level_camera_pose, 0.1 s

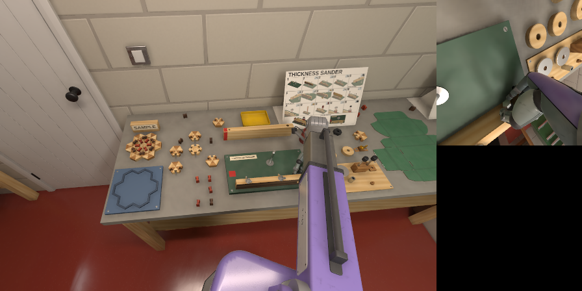R 349 784 440, -54 60 -59, 71 70 6, 6, tips 15 30 122, 15 67 123, 6 36 87, -8 31 78, -18 32 70. Base. Camera 829, 0 80 60, 100 0 0
R587696360446560441571570506006t500500500i500500500m500500500r500500500l500500500 B500500500

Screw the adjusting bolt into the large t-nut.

R587696360445559441570571506002t499503500i500498500r500500499l500500501
